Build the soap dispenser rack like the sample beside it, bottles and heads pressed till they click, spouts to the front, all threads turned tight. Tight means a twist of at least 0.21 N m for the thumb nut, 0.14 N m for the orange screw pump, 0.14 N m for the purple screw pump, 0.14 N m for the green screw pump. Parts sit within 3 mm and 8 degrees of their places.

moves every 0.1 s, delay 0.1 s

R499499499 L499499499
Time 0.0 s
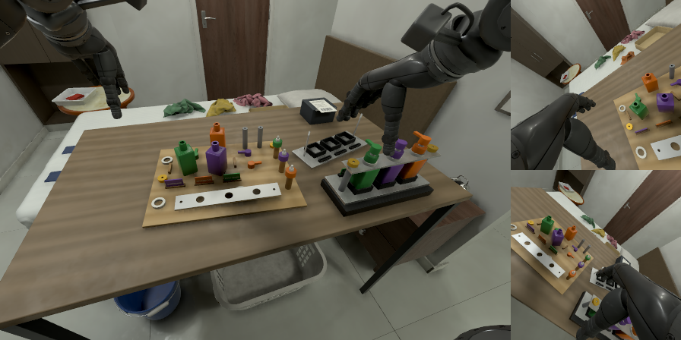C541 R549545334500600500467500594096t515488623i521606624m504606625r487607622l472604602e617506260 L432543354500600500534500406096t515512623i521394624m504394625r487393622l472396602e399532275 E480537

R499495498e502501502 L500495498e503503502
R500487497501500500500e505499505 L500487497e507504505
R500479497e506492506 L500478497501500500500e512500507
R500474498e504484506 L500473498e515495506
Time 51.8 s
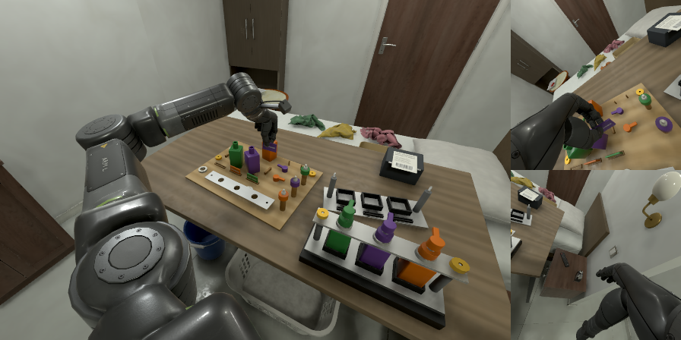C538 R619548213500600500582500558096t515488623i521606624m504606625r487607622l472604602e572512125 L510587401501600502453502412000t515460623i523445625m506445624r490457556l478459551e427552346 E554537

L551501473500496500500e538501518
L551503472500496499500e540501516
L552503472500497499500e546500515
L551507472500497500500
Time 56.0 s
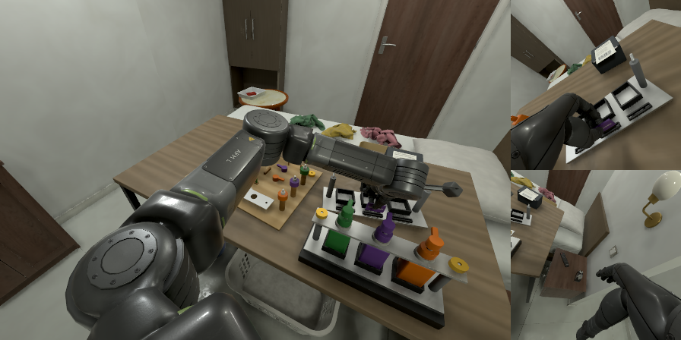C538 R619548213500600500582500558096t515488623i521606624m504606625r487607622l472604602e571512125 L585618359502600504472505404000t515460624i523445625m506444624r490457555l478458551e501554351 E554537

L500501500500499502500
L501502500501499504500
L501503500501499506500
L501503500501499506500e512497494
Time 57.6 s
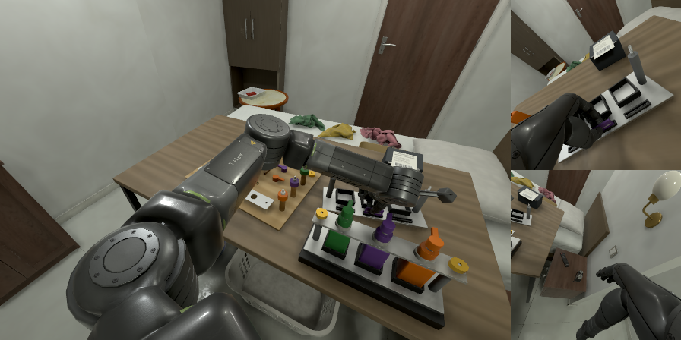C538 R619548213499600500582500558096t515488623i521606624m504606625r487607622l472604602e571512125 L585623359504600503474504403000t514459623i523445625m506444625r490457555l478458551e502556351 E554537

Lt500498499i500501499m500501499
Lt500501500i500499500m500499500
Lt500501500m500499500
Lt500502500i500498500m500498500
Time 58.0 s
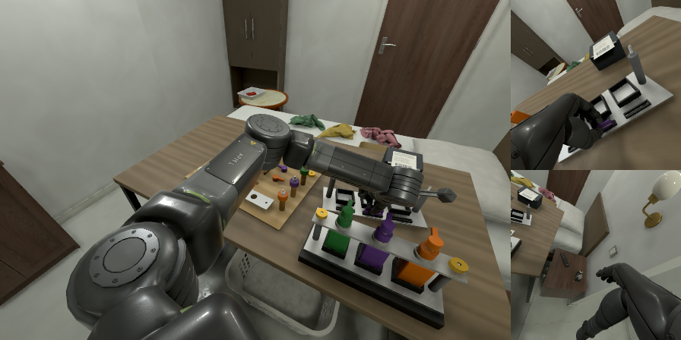C538 R619548213499600500582500558096t515488623i521606624m504606625r487607622l472604602e571512125 L585623359503600503474504403002t514461624i523444625m506443625r490457555l478458551e502556351 E554537

Lt500502500i500497500m500497500
Lt500503500
Lt500503500i500498500m500498500r500502504l501502503
Lt501503500r500501503l500501503
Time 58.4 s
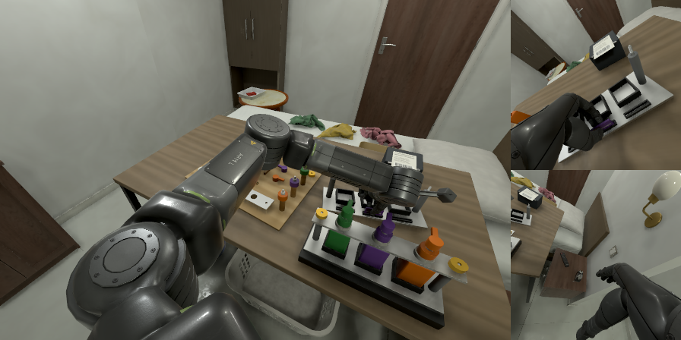C538 R619548213500600500582500558096t515488623i521606624m504606625r487607622l472604602e571512125 L585623359503600503474504403008t514463624i523441625m506440625r490457556l478458551e502556351 E554537

Lt501503501i500499500r500502507l501503504
Lr500501504l501501505
Ll500500503
Li500499500r500500502l500500503
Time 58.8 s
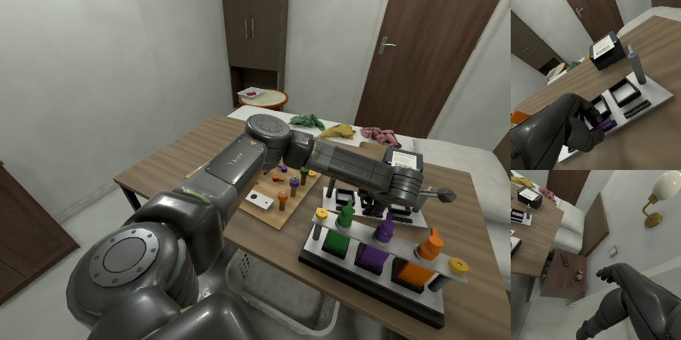C538 R619548213500600500582500558096t515488623i521606624m504606625r487607622l472604602e571512125 L585623359503600503474504403012t515467624i523440625m507440625r490459562l479461556e502556351 E554537

Lr500500502
L499495501r500500502l501501502
L499487501r500500502
L496474503500503500500t500506500i500495500m500494500r500500502
L490461506499507500500t500511500i500489500m500488500e480478508
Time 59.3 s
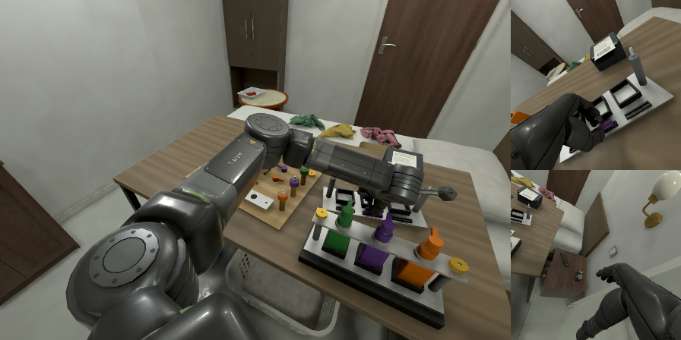C538 R619548213499600500582500558096t515488623i521606624m504606625r487607622l472604602e571512125 L585621359504600503474504403013t515467625i523439625m507440625r490460565l479461559e501555351 E554537

L481455513499510500500t500516500i500485500m500484500
L470457519499512500500t500517499i500483500m500483500
L461465525500513501500t500514499i500487500m500487500
L456472528500513501500t500508500
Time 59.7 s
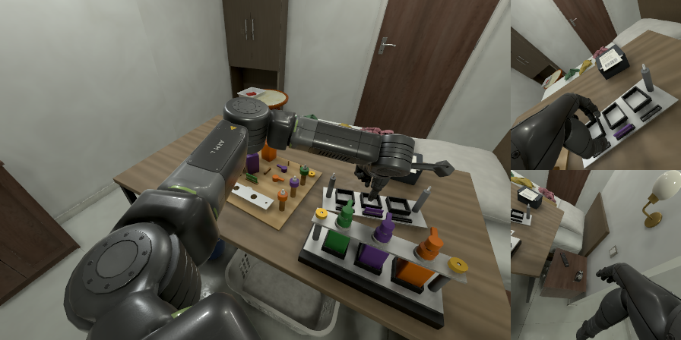C538 R619548213499600500582500558096t515488623i521606624m504606625r487607622l472604602e571512126 L578605364504600502462503408045t515483624i523423625m507423625r490460566l479461559e489547355 E554537

L454479530499513500500
Re500500500 L453484531499512500500e441498501
L452488532500512501500e444498498
L451491531500513501500
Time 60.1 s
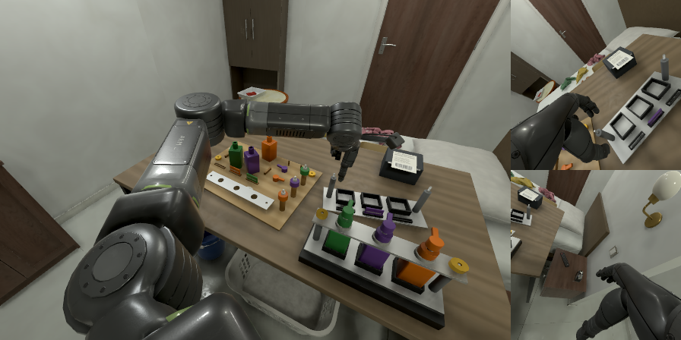C538 R619548213499600500582500558096t515488623i521606624m504606625r487607622l472604602e572512125 L560595376504600501446503416060t515491624i523416625m507416625r490460566l479461559e465545358 E554537

L451494532499513501500
L451495532500513501500
L451497533500513501500
L451499532500513501500
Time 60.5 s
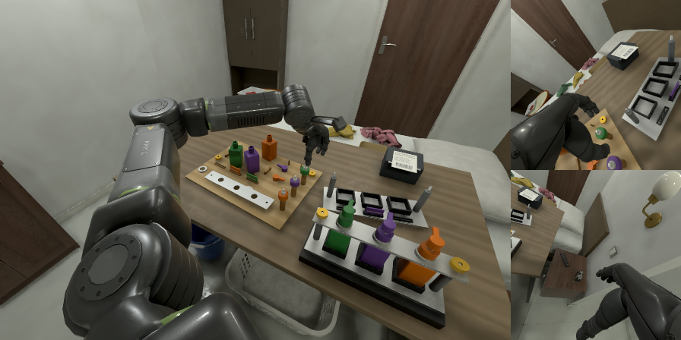C538 R619548212500600500582500558096t515488623i521606624m504606625r487607622l472604602e572512125 L540592389502600500432502427060t515491624i523416625m507416625r490460566l479461559e445547354 E554537

L452500532500513501500
L452501532500513501500
L452502532500513501500
L451503532500513501500
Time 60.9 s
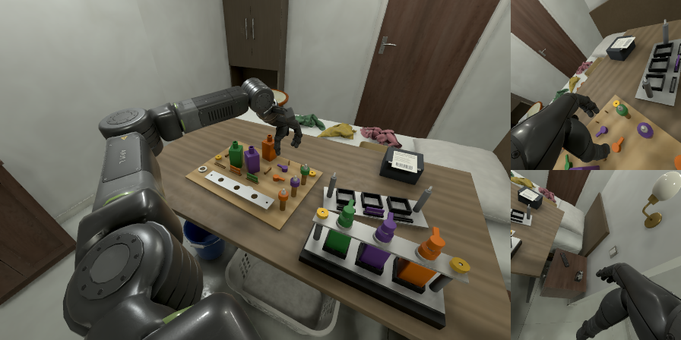C538 R619548212500600500582500558096t515488623i521606624m504606625r487607622l472604602e572512125 L520592402502600499420501441060t515491624i523416625m507416625r490460566l479461559e432550350 E554537

L453505531501512501500
L455506530501512501500
L462507525500511501500
L473506518500508501500
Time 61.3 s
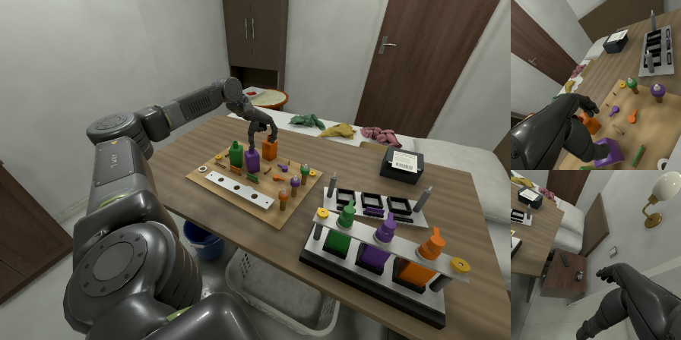C538 R619548212500600500582500558096t515488623i521606624m504606625r487607622l472604602e572512125 L500594415501600499411500455060t515491624i523416625m507416625r490460566l479461559e429551348 E554537

L485504510501505501500
L495501504
hold
hold
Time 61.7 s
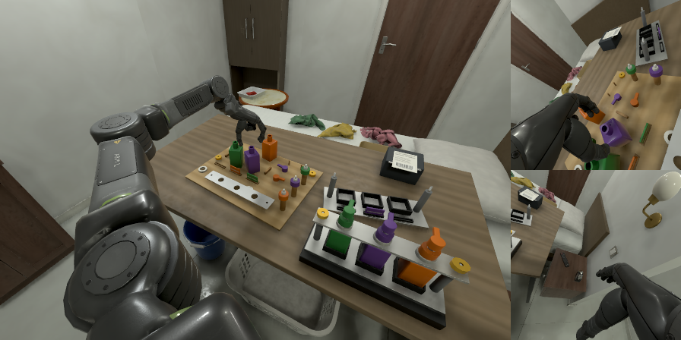C538 R619548212500600500582500558096t515488623i521606624m504606625r487607622l472604602e572512125 L492596420500600500407500463060t515491624i523416625m507416625r490460566l479461559e430551348 E554537

hold
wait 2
L502499499
L503499499
hold
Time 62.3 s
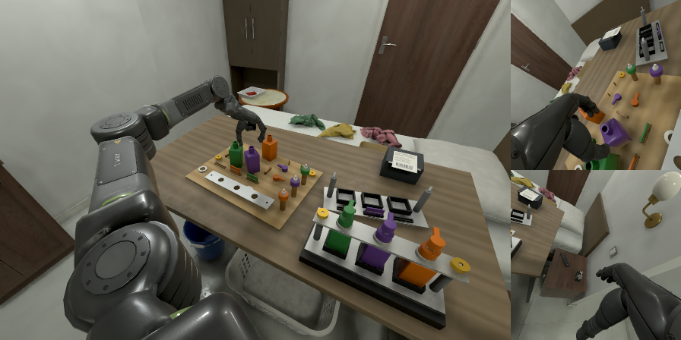C538 R619548212500600500582500558096t515488623i521606624m504606625r487607622l472604602e572512125 L492596420500600500407500463060t515491624i523416625m507416625r490460566l479461559e430551348 E554537

hold
hold
L501503499500498500500
L502509499500496500500
L501520499
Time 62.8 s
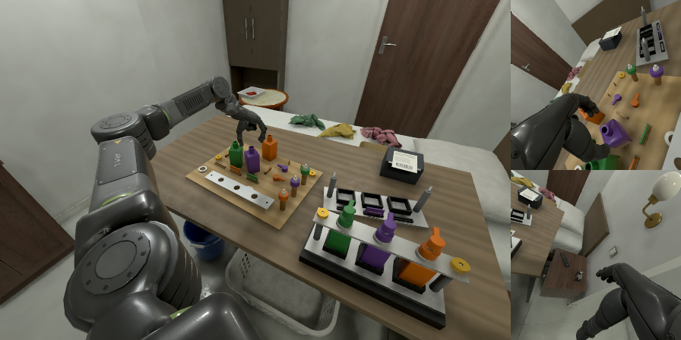C538 R619548212500600500582500558096t515488623i521606624m504606625r487607622l472604602e572512125 L493597420500600500408500462060t515491624i523416625m507416625r490460566l479461559e430552348 E554537

L501529499
L501531499
L501527500t500496500i500503500m500503500
L501517500t500495500i500505500m500505500
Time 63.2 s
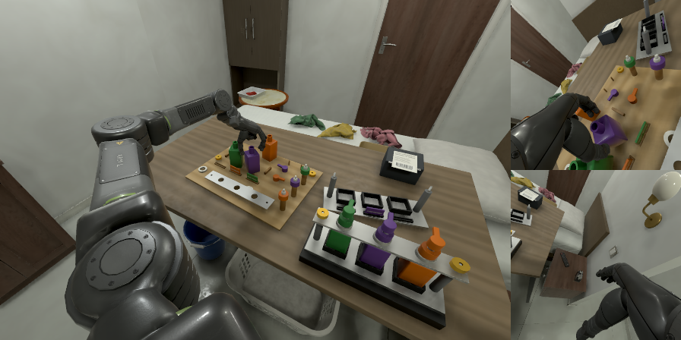C538 R619548212500600500582500558096t515488623i521606624m504606625r487607622l472604602e572512125 L493607420500600500409500459060t515491624i523416625m507416625r490460566l479461559e429553348 E554537

L501508500i500502500m500501500
Lt501484498i500507500m500507499r500500498l500499499
Lt500497500i500502500m500502500r500501500l500499500
L501499499t501486498i500508499m500508499r500500498l500500499
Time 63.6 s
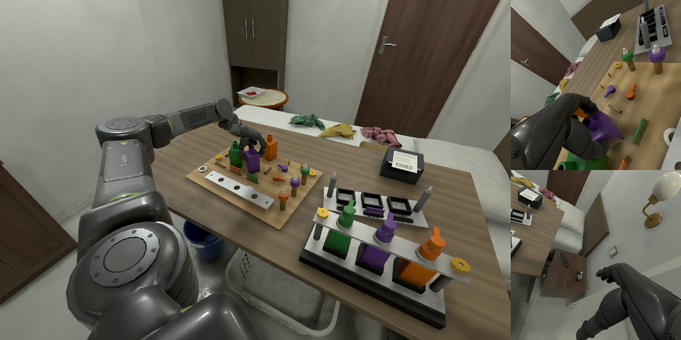C538 R619548212500600500582500558096t515488623i521606624m504606625r487607622l472604602e572512125 L493613420500600500409500459049t515483624i523421625m507420625r490460566l479461559e430553348 E554537

Lt502474494i499515498m499514497r500500497l500500497
Lt503464488i498519496m499518495l501500497
Lr500500497
Lt504462486i498521495m499520494r500500497l501499498
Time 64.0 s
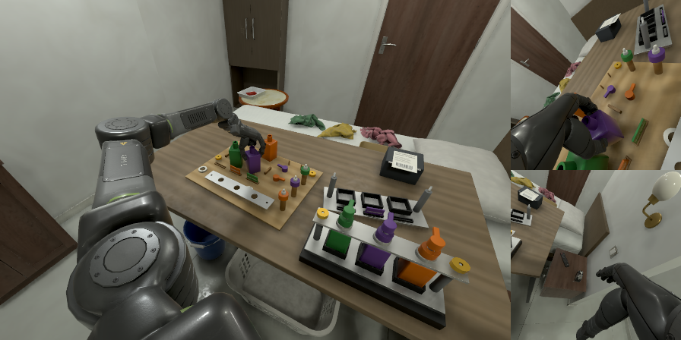C538 R619548212500600500582500558096t515488623i521606624m504606625r487607622l472604602e572512125 L493613420500600500409500459042t515480624i523423625m506423625r490460563l478461556e430553348 E554537

Li499522495l501499498
Lm500520494r500499497l500499498
Ll500500498
L501498500
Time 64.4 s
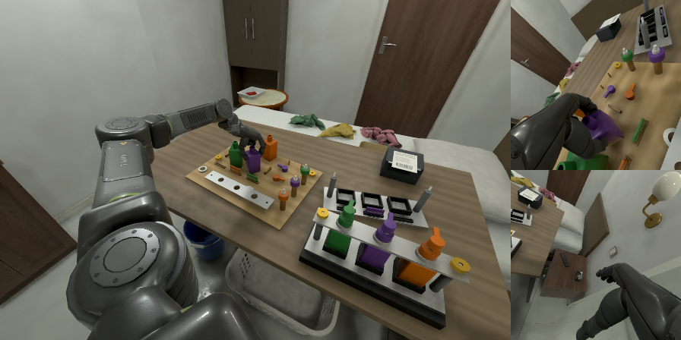C538 R619548212500600500582500558096t515488623i521606624m504606625r487607622l472604602e572512125 L493613420500600500409500459042t515480624i523424625m506423625r490460560l479460554e430553348 E554537

L501494500t503462486r500499498l500499498
L503488499500499500500
L509476496500496500500
L517467491500493500500r499499499
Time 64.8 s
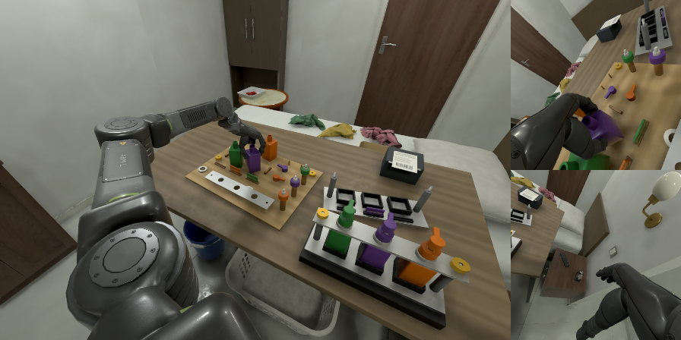C538 R619548212500600500582500558096t515488623i521606624m504606625r487607622l472604602e572512125 L493611420500600500409500459042t515480624i524424625m507423625r490458557l478459552e430553348 E554537

L529462485500491500500
L538464481500490501500
L544468478500489501500
L547473477500489500500
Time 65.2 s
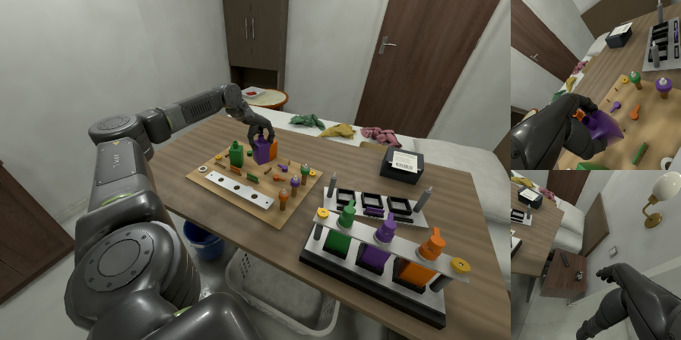C538 R619548212500600500582500558096t515488623i521606624m504606625r487607622l472604602e572512125 L503597415500600500414500448042t515480624i524424625m507423625r490458556l478458551e429552348 E554537

L549476476500489500500
L550479476500489500500
L550482475499488500500e529492512
L551483474499488499500e533490512
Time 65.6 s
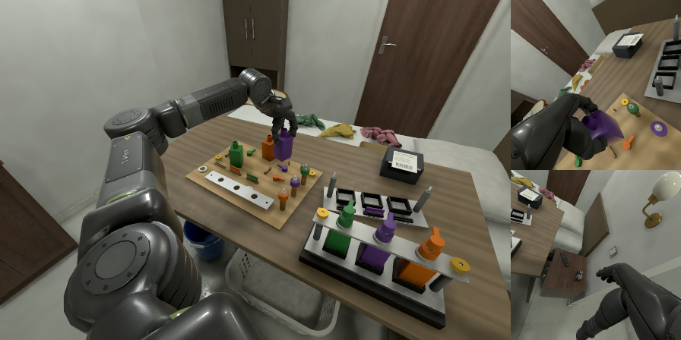C538 R619548212500600500582500558096t515488623i521606624m504606625r487607622l472604602e572512125 L522587405499600500423500436042t515480624i524424625m507423625r490458556l478458551e437550352 E554537

L552486474500489500500e537488512
L551489474500489500500
L551490474500489500500
L551493473500488500500
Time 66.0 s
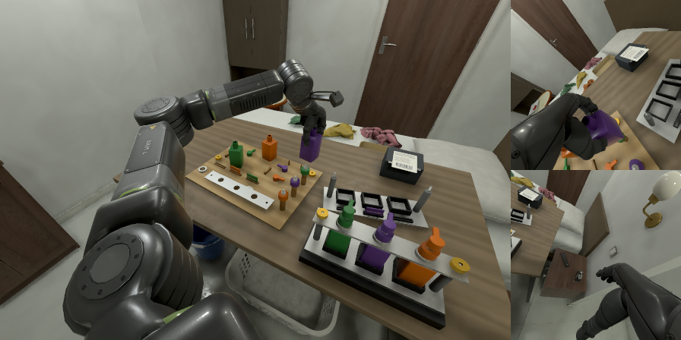C538 R619548213500600500582500558096t515488623i521606624m504606625r487607622l472604602e572512125 L543581395500600500435500424042t515480624i524424625m507423625r490458556l478458551e452546356 E554537

L553496473500488500500
L552499474500489500500e553491500
L551503474500489500500t505462486r500499499e554491495
L550508474500489500500e555493492
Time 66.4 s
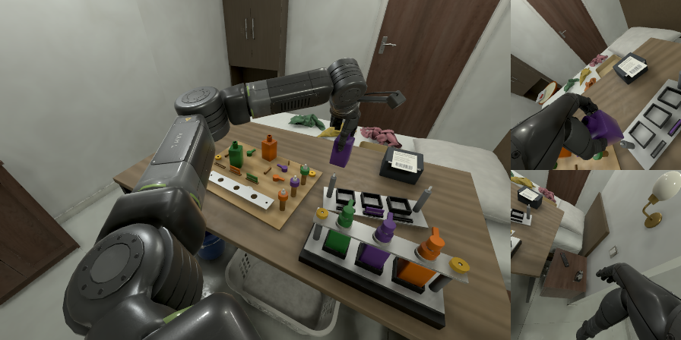C538 R619548213500600500582500558096t515488623i521606624m504606625r487607622l472604602e571512125 L564580384500600500448499415042t515480624i524424625m507423625r490458556l478458551e473542357 E554537

L548516475500489499500
L543525478500488499500
L532536483500489500500
L521543489501490500500
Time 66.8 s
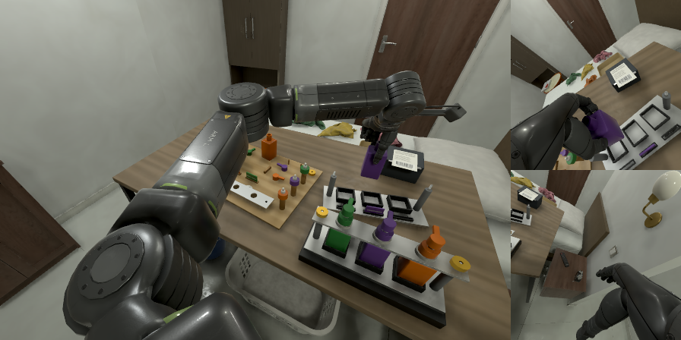C538 R619547212500600500582500558096t515488623i521606624m504606625r487607622l472604602e571511125 L584585374500600499463499407042t516480624i524424625m507423625r490457556l478458551e494541353 E554537

L510537495501494500500
L503525498
L499515500
L498510500500500499500
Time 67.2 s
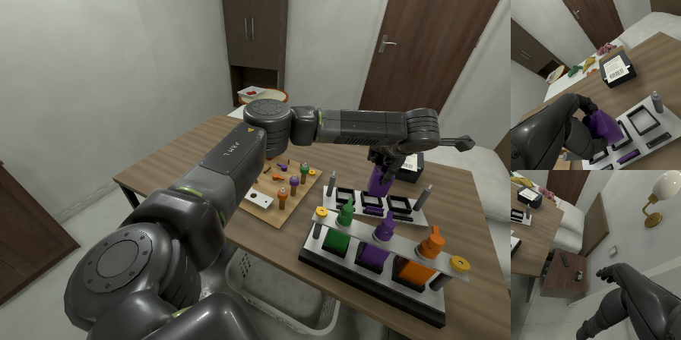C538 R619547212500600500582500558096t515488623i521606624m504606625r487607622l472604602e571511125 L590600371500600500472500404042t516480624i524424625m507423625r490457556l478458551e503548350 E554537

L498505500
hold
hold
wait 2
L498498500
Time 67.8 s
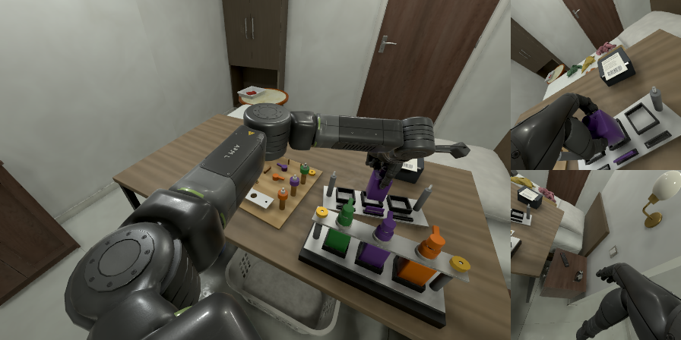C538 R619547212499600500582500558096t515488623i521606624m504606625r487607622l472604602e571511125 L590604371500600500472500404042t516480624i524424625m507423625r490457556l478458551e503550350 E554537

L497498500
hold
hold
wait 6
L499503501500498500500
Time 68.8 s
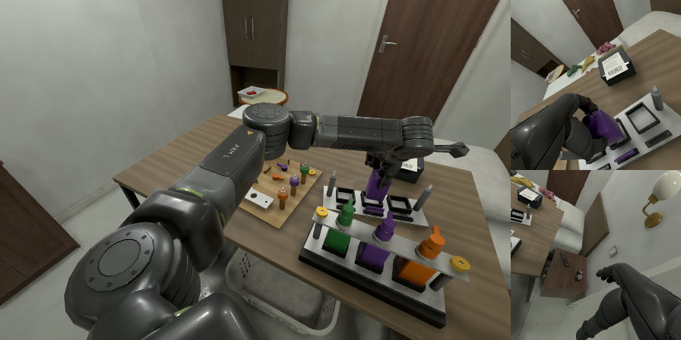C538 R619547212499600500582500558096t515488623i521606624m504606625r487607622l472604602e571511125 L589603371500600500472500404042t516480624i524424625m507423625r490457556l478458551e502550350 E554537

L499507501500496501500e505500497
L499509501
L499507500
L498508500
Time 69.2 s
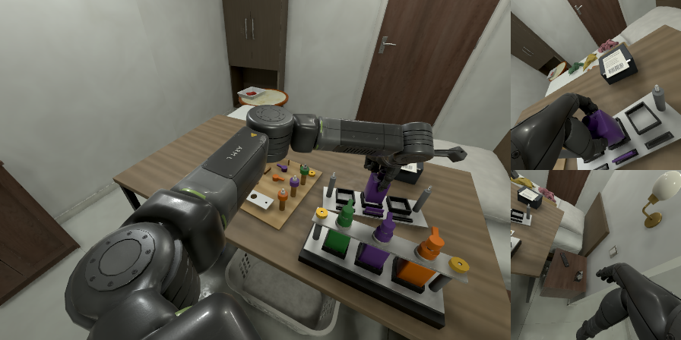C538 R619548212499600500582500558096t515488623i521606624m504606625r487607622l472604602e571512125 L589607371499600500475500403042t516480624i524424625m507423625r490457556l478458551e504551350 E554537

L499508500
L499509500
L499510500
L499510500
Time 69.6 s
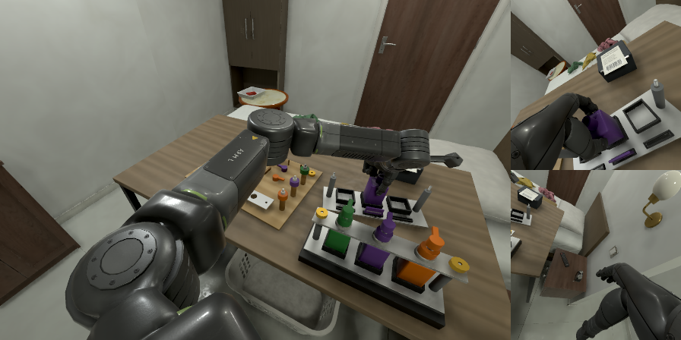C538 R619548212499600500582500558096t515488623i521606624m504606625r487607622l472604602e571512125 L589611371499600500475500403042t516480624i524424625m507423625r490457556l478458551e504553350 E554537

L499510500
L498513500
L498518501
L498521501
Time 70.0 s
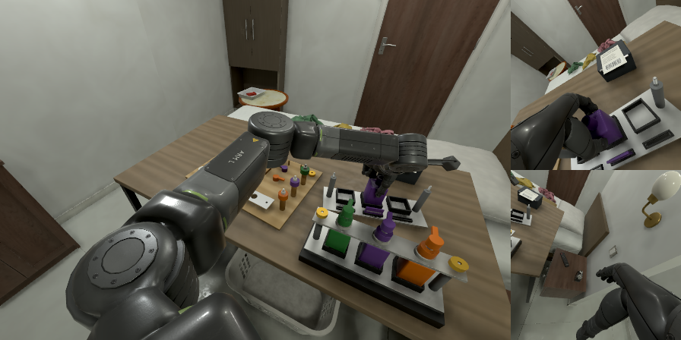C538 R619548213500600500582500558096t515488623i521606624m504606625r487607622l472604602e572512126 L590612372501600501475501403042t516480624i524424625m507423625r490457556l478458551e505554350 E554537

L498523501
L498517500
L498509500
L498501500
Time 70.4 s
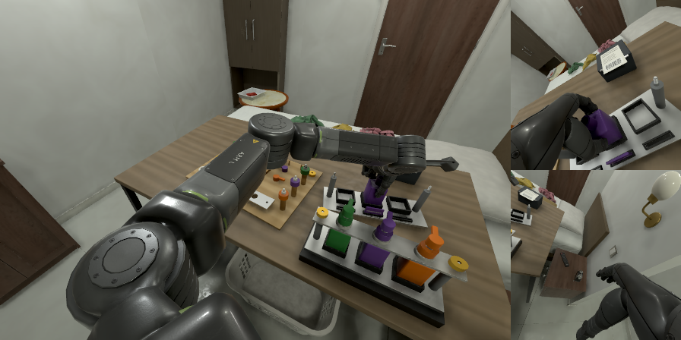C538 R619548213500600500582500558096t515488623i521606624m504606625r487607622l472604602e572512127 L590613372501600501475502403042t516481624i524424625m507424624r490457556l478458551e505555351 E554537

L498496500e500493500
L498495500
hold
hold
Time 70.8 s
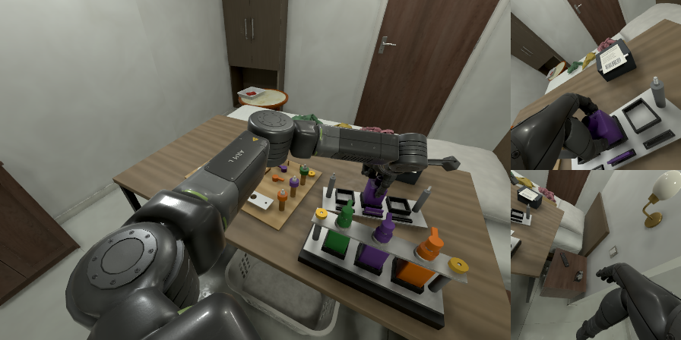C538 R619548213499600500582501558096t515488623i521606624m504606625r487607622l472604602e571512125 L589612371499600500475500403042t516481624i524425625m507424625r490457556l478458551e504553349 E554537

L498497500
L499498500t502470491i498515497m499515496
L499499500t500489498i499505499m500505499
Lt500501500i500499500m500499500
Lt500501500i500499500m500499500
L498499499t500501500i500498500m500498500
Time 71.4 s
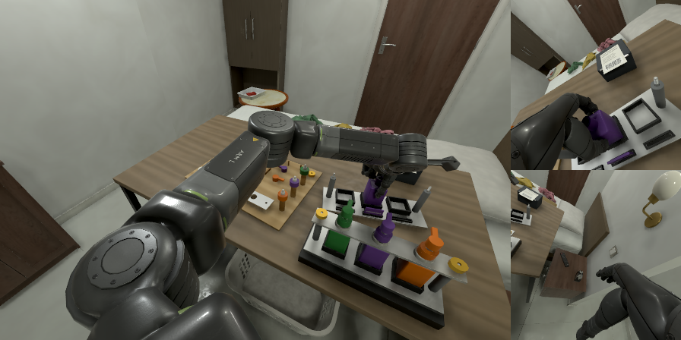C538 R619548213499600500582500558096t515488623i521606624m504606625r487607622l472604602e571512125 L590612371499600500475500403046t516483624i524423625m507423625r490457556l478458551e504554350 E554537

Lt500501500i500498500m500498500
Lt500506500i500495500m500495500r500501501l500501501
Lt500507500i500492500m499492500r500501502l500502504
Lt499505500i500495500m499495500r500502506l500501503
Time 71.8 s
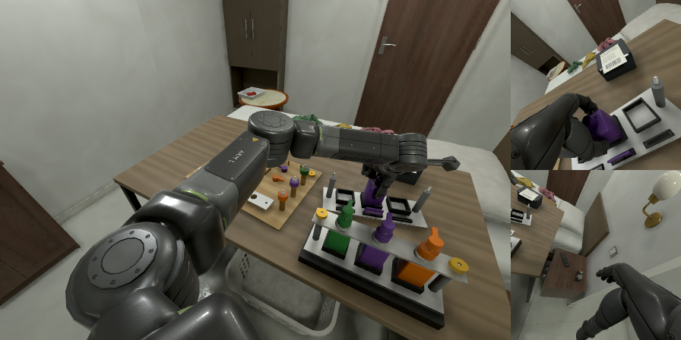C538 R619548213499600500582500558096t515488623i521606624m504606625r487607622l472604602e571512125 L589612371499600500475500403053t516487624i524419625m507418625r490458556l478459552e504554350 E554537

Li499499500m500499500r500501504l501501505
Lt499500500i499502500m500503500
Lr500502503l501501504
Lt500499500r500502503l500500502
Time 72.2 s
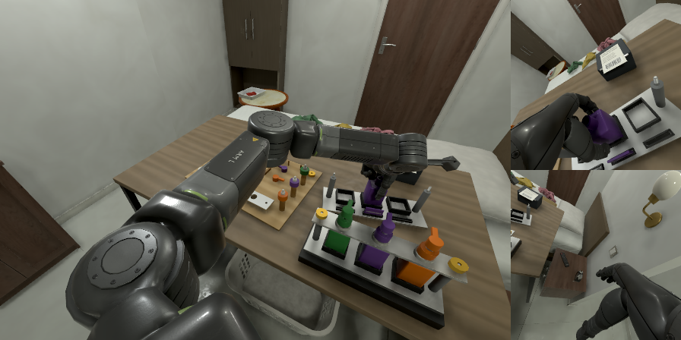C538 R619548213499600500582500558096t515488623i521606624m504606625r487607622l472604602e571512125 L589612371499600500475500403059t515490624i523416625m506416625r490459561l478461557e504554350 E554537

Lr500501503l500500502
hold
Lr500499501
L499495500r500499501
L499487500r500499501
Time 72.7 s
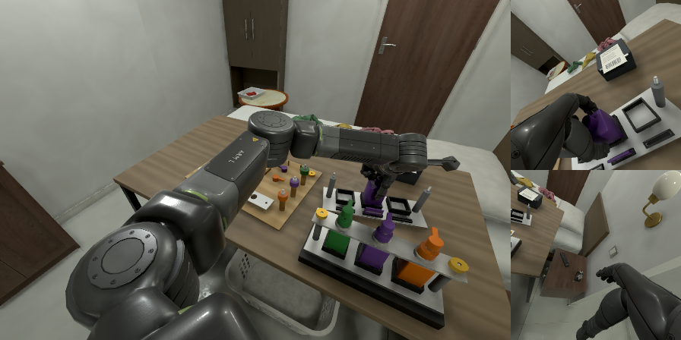C538 R619548213499600500582500558096t515488623i521606624m504606625r487607622l472604602e571512125 L589612371499600500475500403058t515489624i523417625m506417625r490460565l478461560e504554350 E554537

L499475501
L499463501
L491457503500501500500t500494500i500506500m500505500
L476459507500503500500t500489500i500512500m500511500
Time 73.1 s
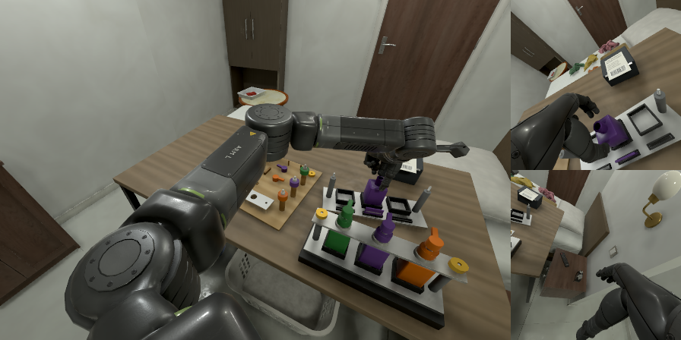C538 R619548213499600500582500558096t515488623i521606624m504606625r487607622l472604602e571512125 L589603371500600500475500403057t515489624i523417625m506417625r490460566l478461560e504550350 E554537

L461469512500505500500t500488500i500512500m500511500e457485515
L451482516499506500500t500489500i500512500m500511500e446492516
Re500500500 L445494518499506500500t500490500i500511500m500511500e442499513
L444500518500506500500t500491500i500504500m500504500e439504510
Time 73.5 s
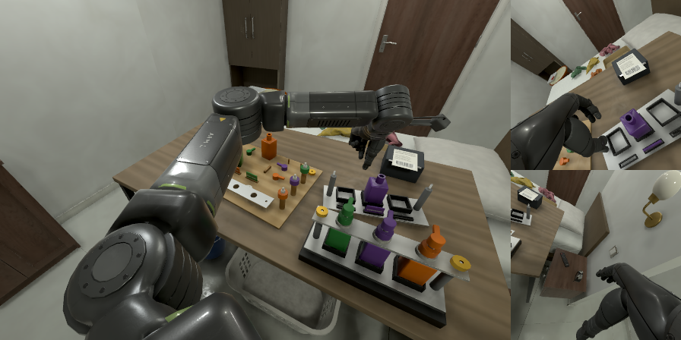C538 R619547212500600500582500558096t515488623i521606624m504606625r487607622l472604602e571511125 L573589376500600500468500405029t515476624i523432625m506431625r490460566l478461560e488543355 E554537

L445504518500506500500t500497500i500504500m500505500e442505505
L446509517499506501500t500501500i500501500m500500501e443508501
L447507518500506500500t501492498i500506499m500505499r500500499l501500499e444507497
L445513517500506500500t500498500i500501500m500502500r500500501l501500500e445508493
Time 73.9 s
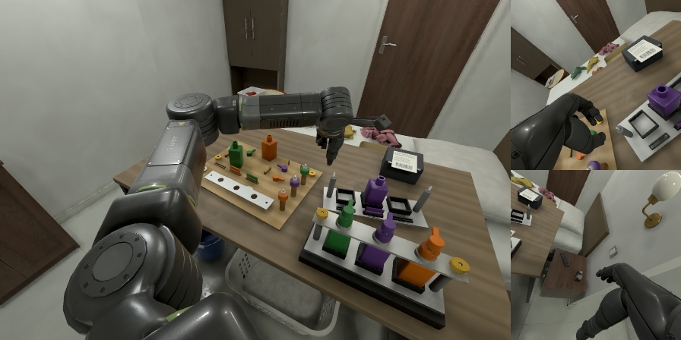C538 R619548212500600500582500558096t515488623i521606624m504606625r487607622l472604602e572512125 L551592384500600500460500408019t515471624i523437625m506436626r490460566l478461560e465546358 E554537

L446513517499506500500t501491497i499504499m500505498r500500499l500500499
L447512517499506500500t499502501i500499501m500499501r500500501l500500501
L448516517500506500500
L449517517500505500500m500498501
